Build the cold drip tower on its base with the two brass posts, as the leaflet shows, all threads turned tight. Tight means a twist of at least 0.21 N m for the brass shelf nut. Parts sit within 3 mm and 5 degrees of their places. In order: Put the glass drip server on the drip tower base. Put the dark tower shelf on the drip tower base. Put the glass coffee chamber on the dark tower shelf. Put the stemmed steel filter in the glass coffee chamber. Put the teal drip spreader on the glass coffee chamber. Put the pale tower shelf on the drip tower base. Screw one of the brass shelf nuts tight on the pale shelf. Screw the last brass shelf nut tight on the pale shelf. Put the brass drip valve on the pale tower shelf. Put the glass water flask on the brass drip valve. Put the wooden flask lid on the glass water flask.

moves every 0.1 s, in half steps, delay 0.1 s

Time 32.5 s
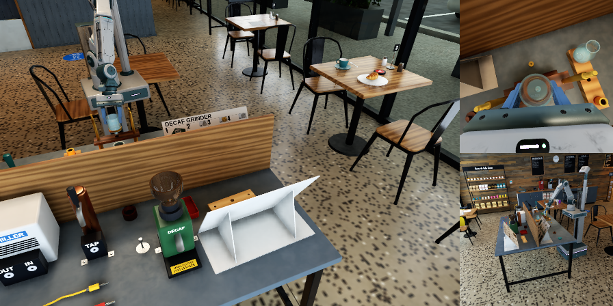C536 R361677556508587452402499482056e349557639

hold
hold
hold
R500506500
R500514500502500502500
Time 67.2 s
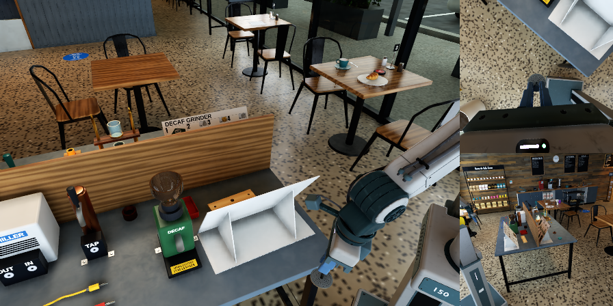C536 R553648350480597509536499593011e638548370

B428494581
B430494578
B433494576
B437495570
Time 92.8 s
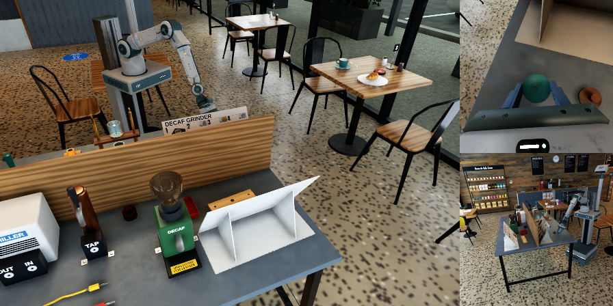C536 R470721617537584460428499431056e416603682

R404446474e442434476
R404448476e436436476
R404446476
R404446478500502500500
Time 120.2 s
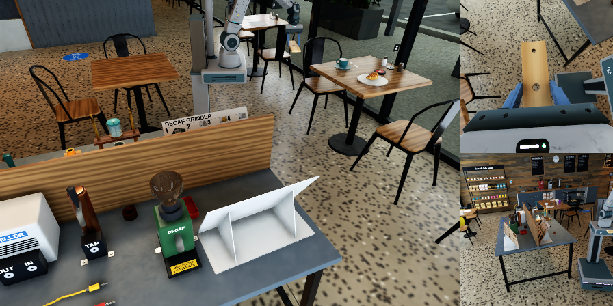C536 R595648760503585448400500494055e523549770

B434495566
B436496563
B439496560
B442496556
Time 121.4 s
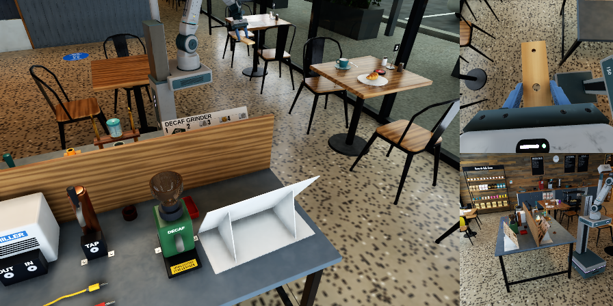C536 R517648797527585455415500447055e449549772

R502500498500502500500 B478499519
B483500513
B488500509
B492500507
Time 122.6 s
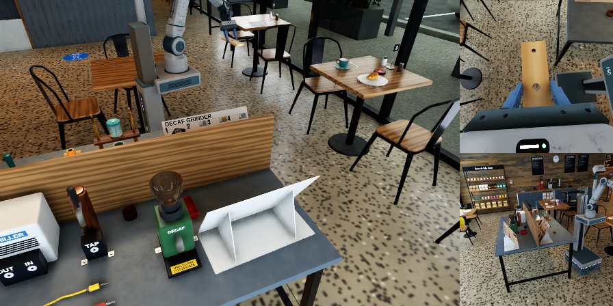C536 R499648784526585455414499449055e430549759

B442504428
R498498498 B437505423
B433506418
B429507414
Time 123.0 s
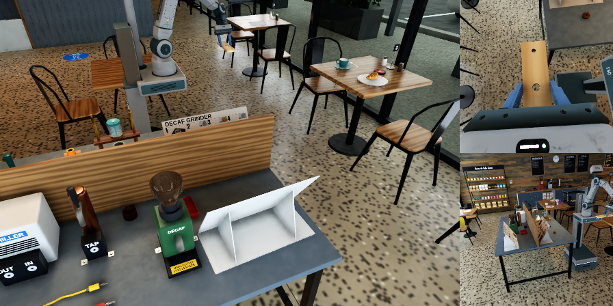C536 R487648753518585451406500466055e415549742

B426507414
B425507414
B425507414
B426507415
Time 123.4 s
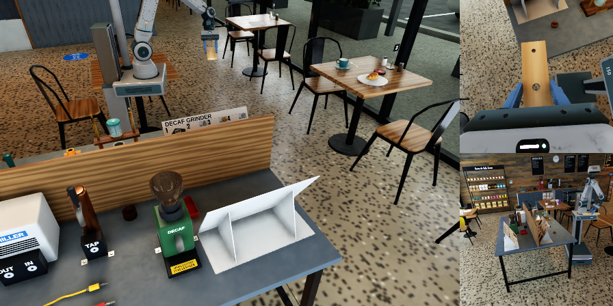C536 R463648717505585448401500490055e390549724

R500500500 B427507418
B430507422
B434506427
B439505433
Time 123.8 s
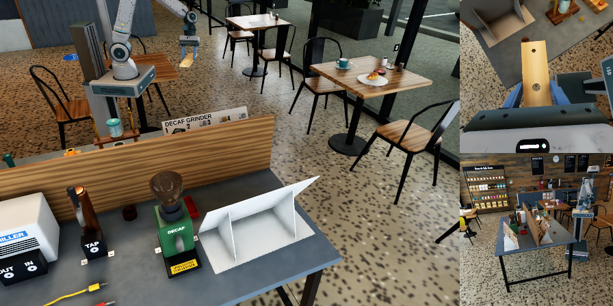C536 R430648689492585448401500514055e362549713

R502500502 B444505440
B450504445
B458503454
B466503464
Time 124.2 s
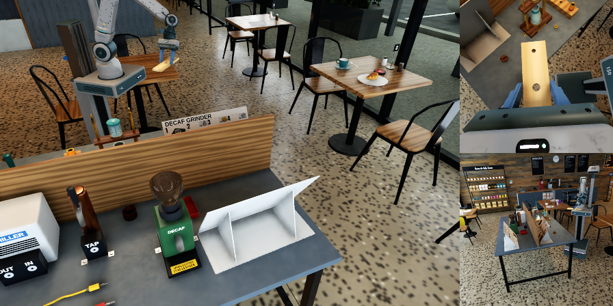C536 R401648673483585451405500532055e338549710

R504500502 B474502473
B482502484
R502500502 B491502495
B499502497
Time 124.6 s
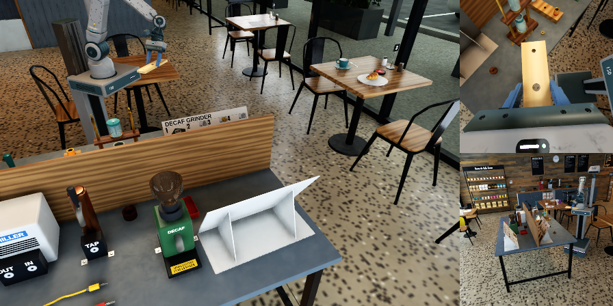C536 R385648667478585453409500541055e327549710

B506501489
B512501473
B517501455
R500500496 B522500441
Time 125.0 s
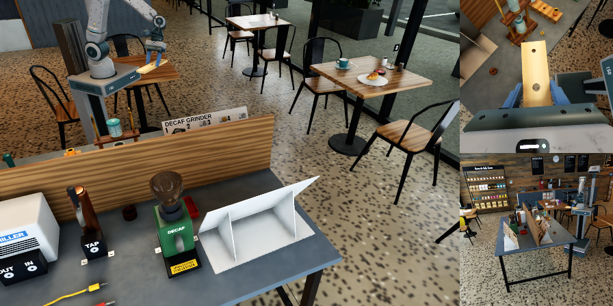C536 R386648666478585453409500542055e328549709

B527499430
B531499420
R500500498 B534498412
B536497406
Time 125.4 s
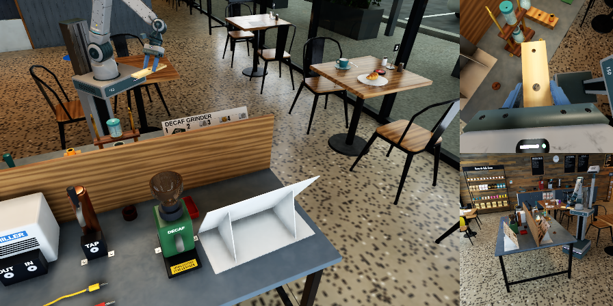C536 R385648645471585457417500555055e334549697

R498500498 B538496402
B538496403
B538496406
B536496411
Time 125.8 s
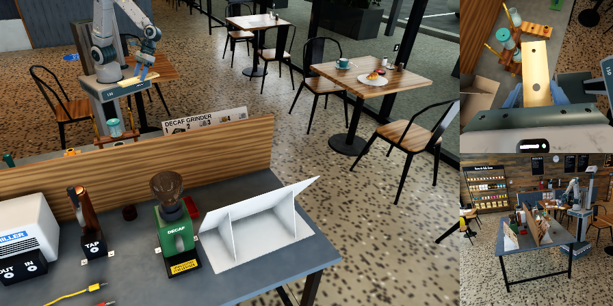C536 R377648615461585465432500574055e340549677

B534496417
B531496426
B527497438
B522497450
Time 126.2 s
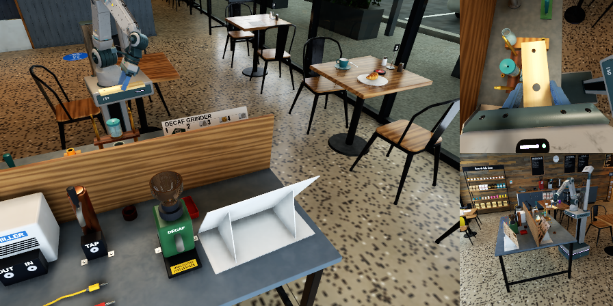C536 R363648589454585474450500587055e340549658

R502498502 B516497464
B510498477
B505498492
R502498504
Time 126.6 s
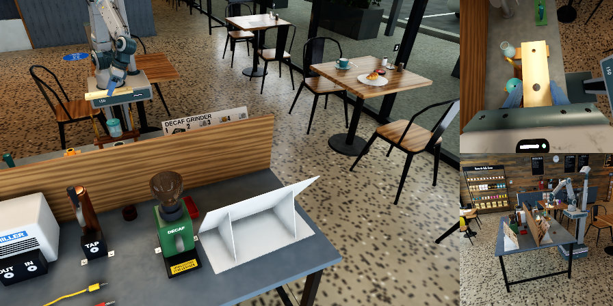C536 R354648577452585480461499592055e339549649

hold
hold
hold
hold
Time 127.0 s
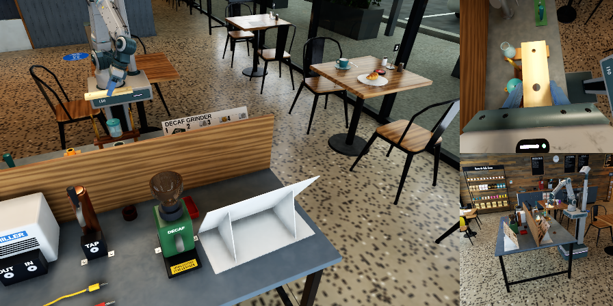C536 R354648577452585480461500592055e339549648

R504516502500498500500 B500500500
R508530502
R508538502
R504532500500502500500
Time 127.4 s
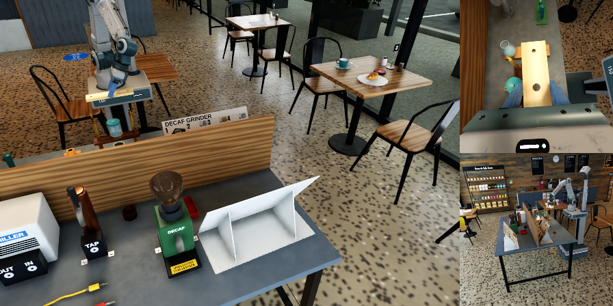C536 R355651578452585479460500591055e340550647

R500520500
hold
hold
hold
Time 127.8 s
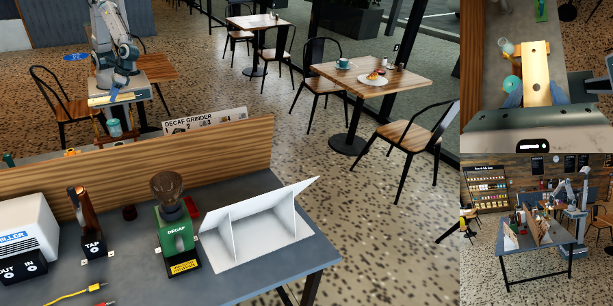C536 R356655578452585480460500592055e342551645

hold
R502502478
R506504458
R510506444
R510504442
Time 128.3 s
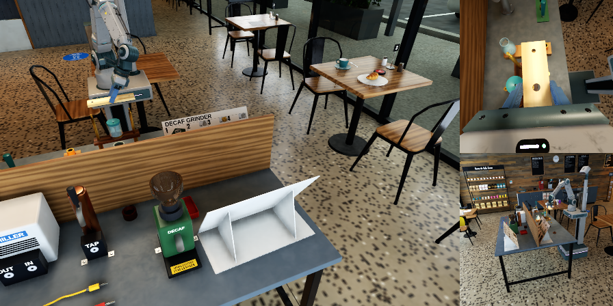C536 R356656574452585480461499592055e344553642

R510504442
R510504444
R508508454
R506510468
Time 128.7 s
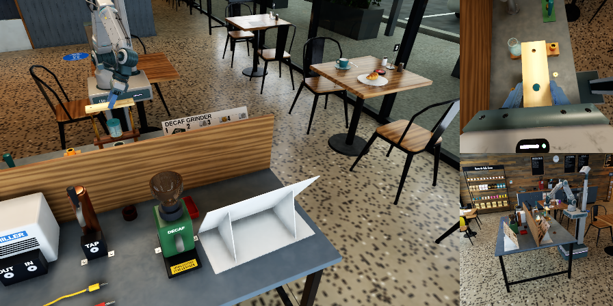C536 R358657562452585480461499592055e347557634

R502510484
R500508494
R500512500
R500516500
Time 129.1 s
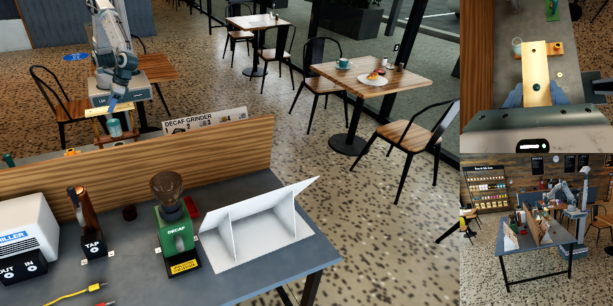C536 R359659557452585480460499592055e349560631

R500514500
hold
hold
hold
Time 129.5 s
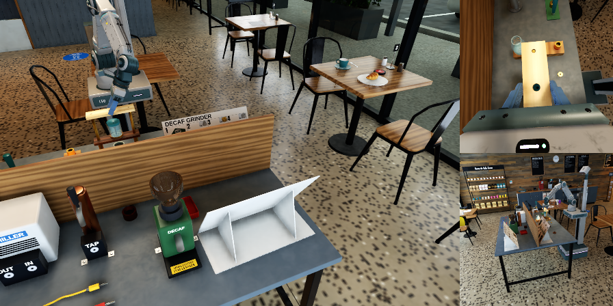C536 R359661557452585480461499592055e350561630

R500506500
R500516500
R500520500
R500516500
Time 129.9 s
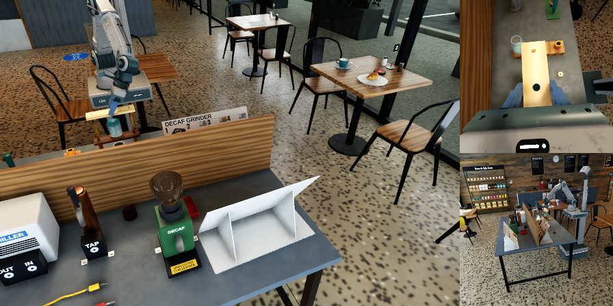C536 R359663557452585480461500592055e350561629

R500508502
hold
hold
R500504502500500500517
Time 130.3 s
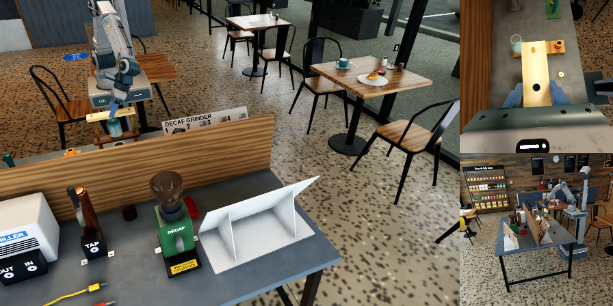C536 R359665557451585479460500592055e351562629

hold
hold
hold
hold
hold
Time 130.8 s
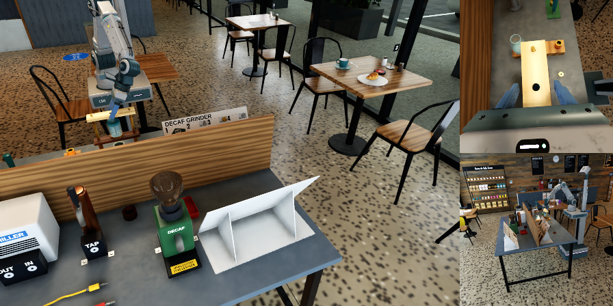C536 R359665558451585479460500592072e351562629

R500472500
R496444504502498498500
R476436528504494492500
R452452552506488484500
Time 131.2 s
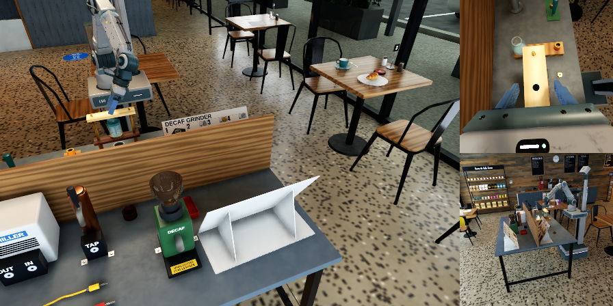C536 R359658558452585479459499591072e349560631

R434478566510484478500
R426504566514484476488
R424532558514486478500
R424550550512486480500
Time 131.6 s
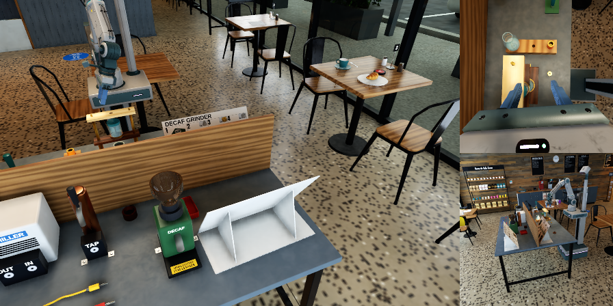C536 R345656571468593482450499587060e335550644

R432568540510486482500
R444582532510486484500
R462596522510486488500
R476604514510486488500
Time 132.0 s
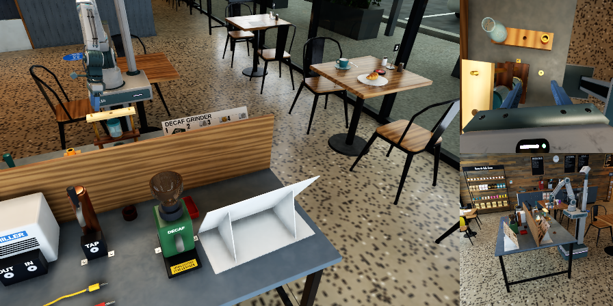C536 R332670579481597487441500581060e328548645

R488610510508486488500
R492610506508486488500
R494610506508486490500
R496610506508486490500
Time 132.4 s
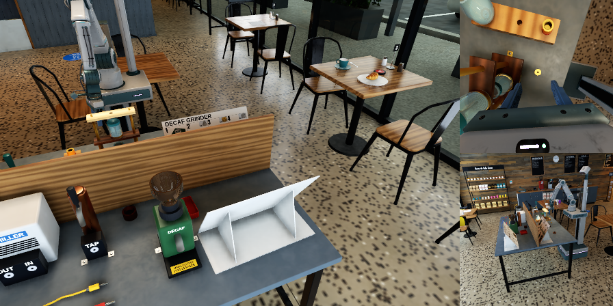C536 R330693581490599492433499575060e327556629

R498610506508486490500
R500606504510486490500
R500596502508488492500
R500578502506490494500
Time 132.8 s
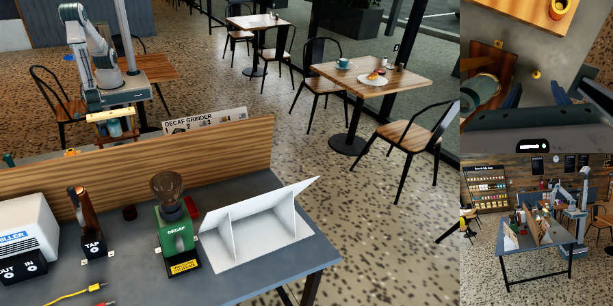C536 R330715582497600498426499568060e325570609

R500546502502494496500
hold
R500500500
hold
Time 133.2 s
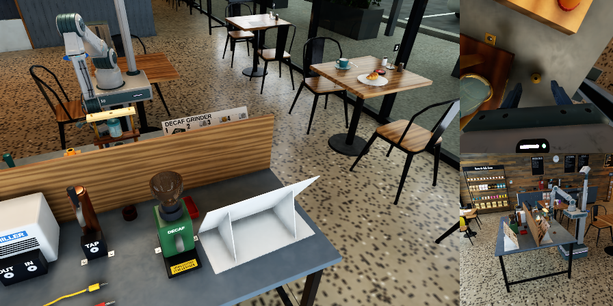C536 R330723582500600500424500565060e323579601

hold
hold
R502522500502498500500
R504542500
R502550500
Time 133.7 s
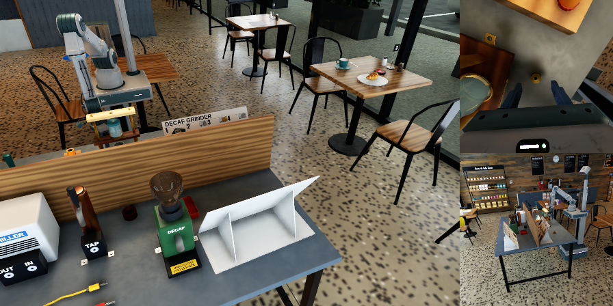C536 R330724582500600500424500565060e324580600

R502542500
R500538502
R500536500
R500524500
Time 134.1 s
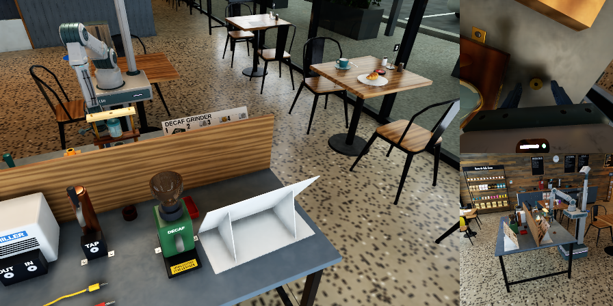C536 R330734582500600501423499564060e327588595

hold
hold
R500498500500500500460
R500500500500500500460
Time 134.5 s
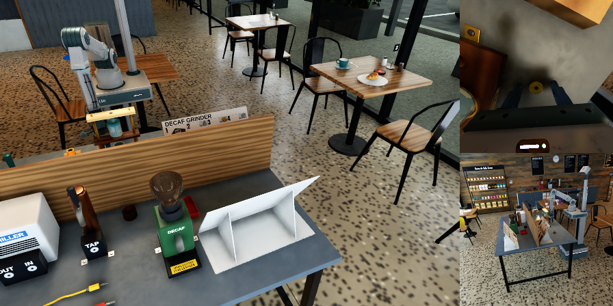C536 R330737582500600501423499564060e328591593

R500500500500500500460
R500500500500500500472
hold
hold
R498476500
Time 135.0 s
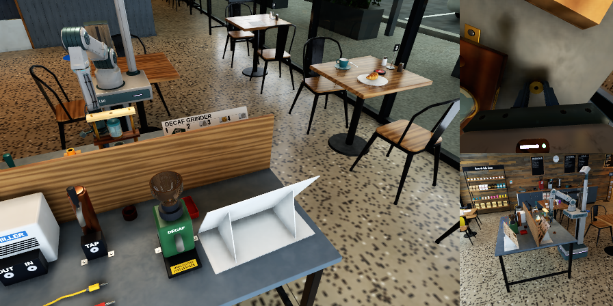C536 R330737582500600501423499564027e328591593

R498450500
R500418500500498500500
R502400500
R502390498500496500500e466412574
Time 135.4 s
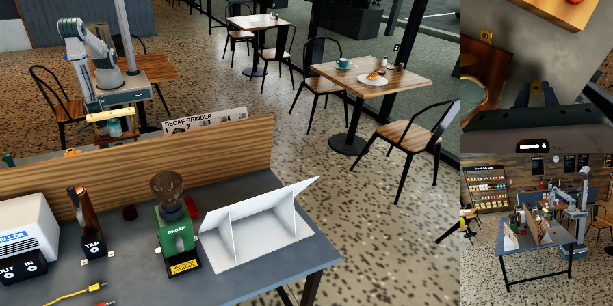C536 R330725582500600501423499564027e325583598

R500386498
R502386498
R504386494500498500500
R508388490
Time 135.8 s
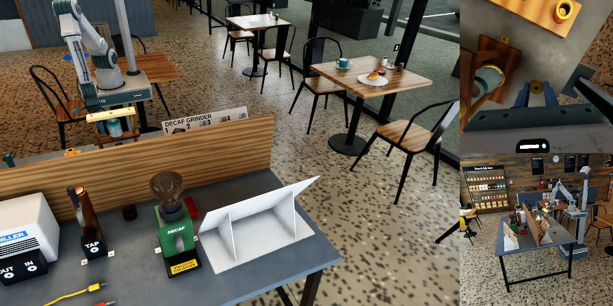C536 R330702582499600500422500563027e317565614

R512388484
R512390476502492500500
R510392470502482500500
R506394464502464500500
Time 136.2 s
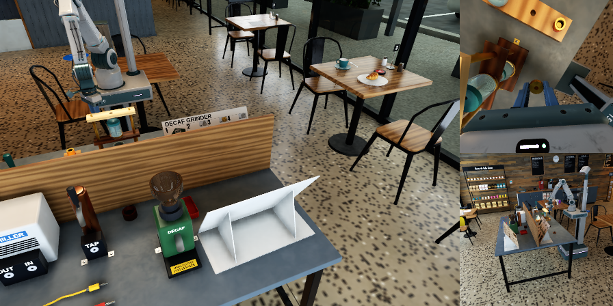C536 R332679578499600500419499559027e314555631

R506398460500446500500
R516418440500428500500
R528442422500416498500
R534468414502418500500
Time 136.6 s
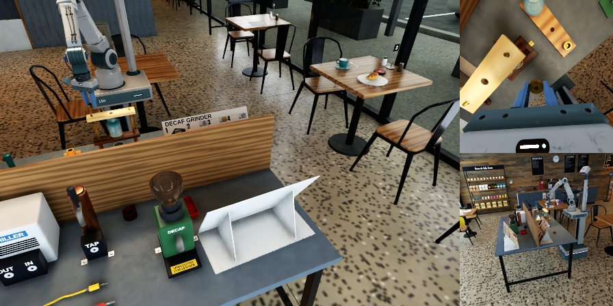C536 R335660568499600500402499522027e312551637

R532484426500432500500
R520494456498460500500
R508498484
hold
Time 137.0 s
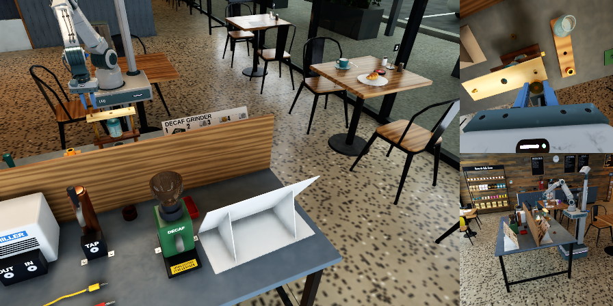C536 R340657555499600500402499482027e310557627

hold
R500500500
hold
hold
R504508480
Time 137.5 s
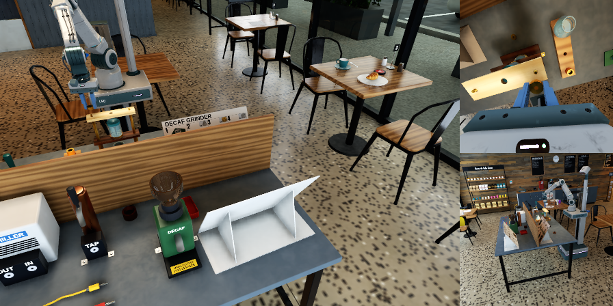C536 R340657556499600500402499482027e310557627

R506516462
R504518466
R502514486
R500514502
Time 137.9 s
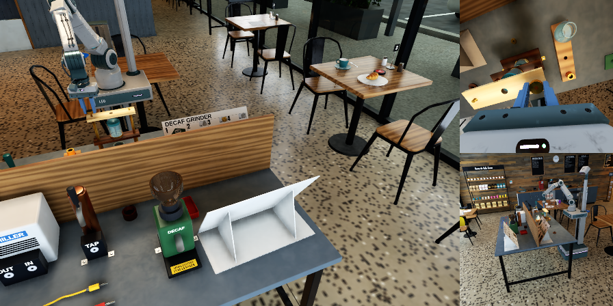C536 R341660550499600500402499482027e310560622

R500518502
R500516500
hold
hold
